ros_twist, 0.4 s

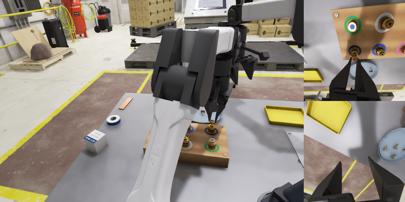R 400 -294 119, -6 -2 -100, -4 100 -2, 75. L 285 -49 88, 7 -8 -99, 81 58 1, 16. Camera -110 317 467, 80 -33 -50, -42 -90 -8

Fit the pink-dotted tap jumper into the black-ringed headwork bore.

right_twist: {linear: {x: 0.000, y: 0.000, z: 0.000}, angular: {x: 0.00, y: 0.00, z: 0.00}}
right_gripper: {position: 0.075}
left_twist: {linear: {x: -0.002, y: 0.003, z: -0.032}, angular: {x: -0.05, y: -0.03, z: 0.00}}
left_gripper: {position: 0.015}
